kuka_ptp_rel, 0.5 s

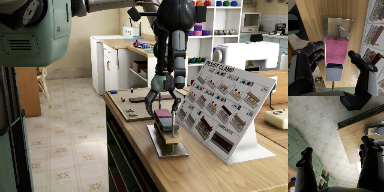R joints 150 56 -139 113 -83 29 46, 455 -372 342, 0 0 -100, 0 100 0, 126, tips 0 -75 145, 23 74 147, 0 74 147, -23 74 147. L joints 100 17 -118 105 -64 3 3, 473 64 99, 0 1 -100, 99 13 0, 66, tips 0 43 145, 23 -41 147, 0 -41 147, -23 -41 147. Torso joints 814. Base. Camera 379 -945 461, 2 96 -28, 100 -2 0

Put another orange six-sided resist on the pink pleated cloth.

R: PTP_REL {A1 0.04, A2 0.03, A3 0.01, A4 0.06, A5 -0.02, A6 -0.01, A7 0.03}
L: PTP_REL {A1 7.40, A2 2.24, A3 3.43, A4 4.15, A5 -3.75, A6 6.55, A7 1.41}
L: GRIP(58.9)
L: SET_thumb({thumb_x 0.0, thumb_y -6.5, thumb_z 0.1})
L: SET_index({index_x 0.0, index_y 4.9, index_z 0.0})
L: SET_middle({middle_x 0.0, middle_y 4.3, middle_z 0.0})
L: SET_ring({ring_x 0.0, ring_y 4.3, ring_z 0.0})
